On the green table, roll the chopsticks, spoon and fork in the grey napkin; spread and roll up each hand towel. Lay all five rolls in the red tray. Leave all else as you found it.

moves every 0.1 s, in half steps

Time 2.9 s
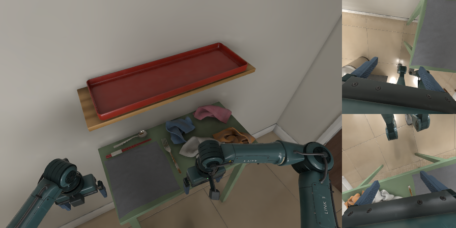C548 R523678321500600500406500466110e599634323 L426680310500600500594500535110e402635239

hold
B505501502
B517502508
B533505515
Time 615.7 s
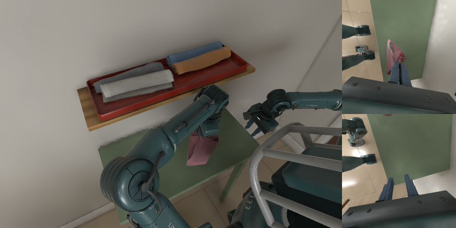C548 R581676380488598513457483588030e664628372 L524648358493597522481477595004e479589288

L505504503
L505504503
L504504505
L504504505
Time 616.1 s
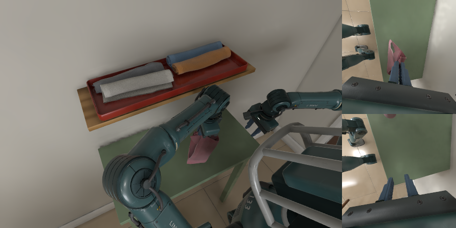C548 R581676380488598513457483588030e664628372 L525649359493597522481477595004e480589289

L504504505
L505504503
L505504503
L505504503
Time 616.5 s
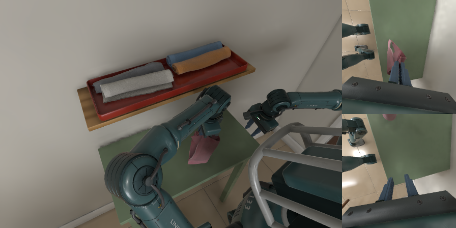C548 R581676380488598513457483588030e664628372 L525650360493597522480477595004e481589290

L504504505
L504504505
L504506505
L502520511502500501500
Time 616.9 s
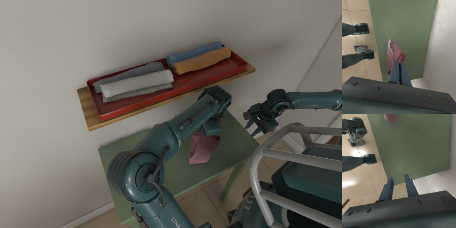C548 R581676380488598513457483588030e664628372 L526651361493597522481477595004e481590291

L498536521505500503500
L497544525506500502500
L497544525506500502500e508506517
L495542525508500503500
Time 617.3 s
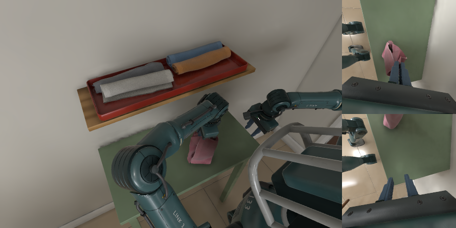C548 R581676380488598513457483588030e664628372 L526661366491596526481473594004e482591296

L491540528509498504500
L487538530508498503500
L487538530508500503500
L487538530508500503500
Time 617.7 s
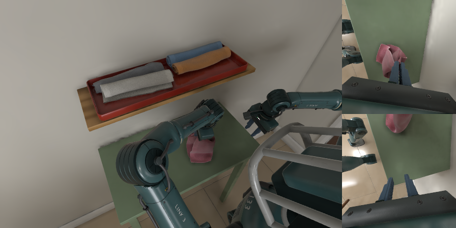C548 R581676380488598513457483588030e664628372 L524668372489594531481468593004e483594300

L487538530507500505500
L485540533
L482542536503500502500e505520528
L480544537e504522527
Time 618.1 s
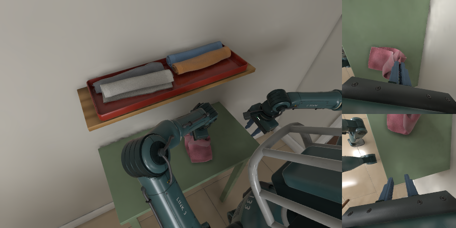C548 R581676380488598513457483588030e664629372 L520677379487593534482464592004e484597305

L481544538e502524528
L481544538503500499500e501528530
L480544537e501530527
L481542535500500500500
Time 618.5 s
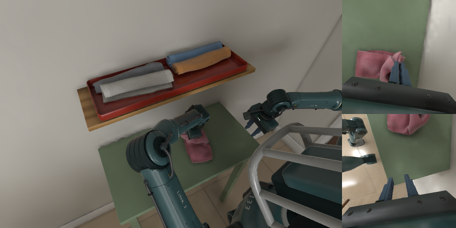C548 R581676380488598513457483588030e664629372 L516688388487593535482464591004e485604312

L482538534497500498500
L483536535495500497500
L483536535495500497500
L483536535496500499500
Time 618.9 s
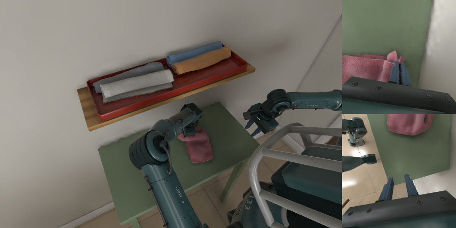C548 R581676380488598513457483588030e664629372 L513695395489594531482467593004e484612318

L483534532496500499500
L485532529494500498500
L487528525493500495500e493550522
L489526524492500494500
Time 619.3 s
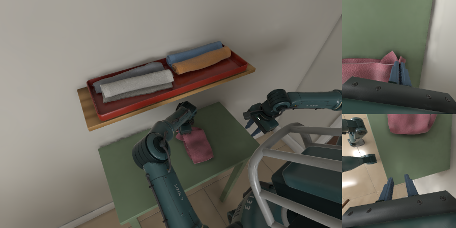C548 R581676380487598513457483588030e664629372 L509702402491596526481473594004e484622323

L487524523493500495500
L494516513496500499500
L498506503
hold
hold
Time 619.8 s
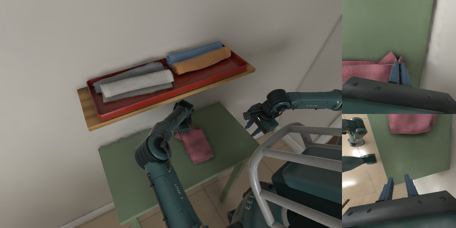C548 R581676380488598513457483588030e664628372 L508705404492597523481476595004e484628326

hold
R500500500500500500494 L500500500500500500514
hold
hold
hold
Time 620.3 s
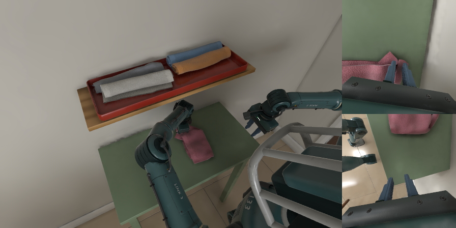C548 R581676380488598513457483588030e664629372 L508705404492597523481475595018e484628326

hold
hold
hold
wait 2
L499498502
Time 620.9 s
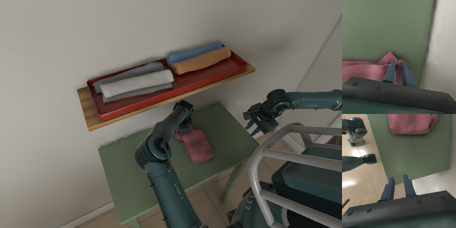C548 R581676380488598513457483588024e664628372 L508705404492597523481476595018e484628326

hold
L502500501
hold
hold
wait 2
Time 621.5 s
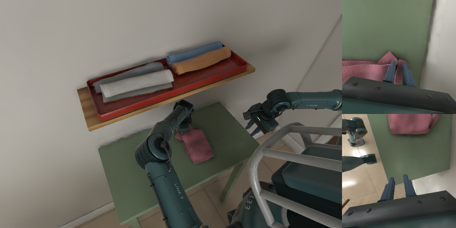C548 R581676380488598513457483588024e664628372 L508705405492597523481476595018e485628326

R494502498 L500498500500500500510
R482508495500502500500
R474512492500504500500 L497496501
R471514490500504500500 L497496501
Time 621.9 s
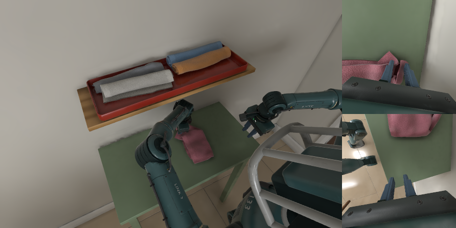C548 R577678378488598513458483589024e660628373 L508704405492597523481476595028e485628326

R472512488499504502500 L499494502
R474512489499504502500 L500494500
R472512491500504500500
R472514491500504500500 L498496499503500499500
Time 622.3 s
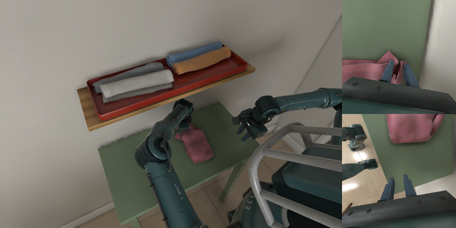C548 R571681376488598513461483591024e654626376 L508703405492597524481475595028e484627325

R472514491499504502500 L498494499
R472512491499504502500e470490509 L499494502
R471512490500504500500 L499496502
R471512490500504500500 L500496500
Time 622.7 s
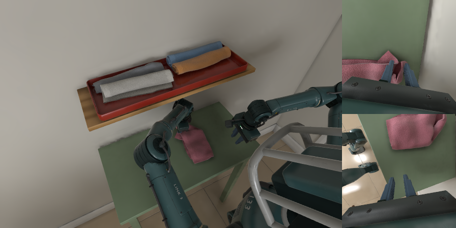C548 R565684374488598513464483592024e647624379 L507702405492597525481474595028e484626325

R472514491499504502500 L500496500
R472514491499504502500 L500494500
R471514490 L498494499501502503503
R468514490500504500500 L498494496501504503500
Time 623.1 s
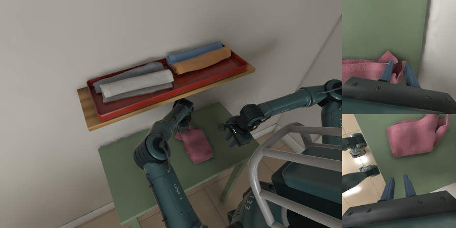C548 R558687372488598513466483593024e640624381 L507701405491596525482474595031e484626325

R468514490 L499494494501506503500
R466516489499504502500 L499492494501508503500
R465516491499504502500 L499490494501508503500
R465516491499504502500 L499490494501508503500
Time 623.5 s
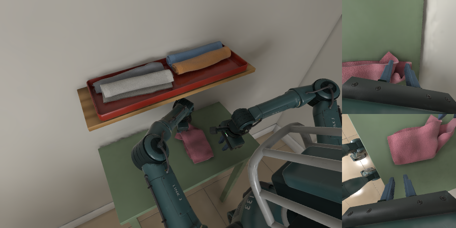C548 R551690370488598513469484594024e631625383 L507699403491596526488473596031e483624323

R466516489500504500500 L499492494499508502500
R466516489502504501500e460496502 L499492494499508502500
R466516489501504503500e461496500 L499492494501508503500
R465514491499504502500 L499492494501508503500
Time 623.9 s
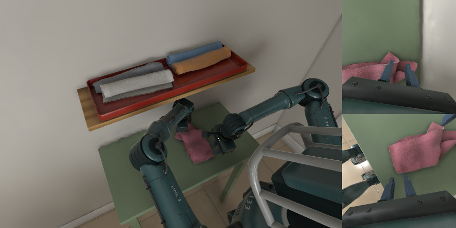C548 R544694367487598514473483595024e622624383 L507697402491596526494473596031e482623322

R465516491500504500500 L499492494501508503500
R465516491500504500500 L499492494501508503500
R466516489499504502500 L502492494501508503500
R468516490499504502500 L501492496499508502500
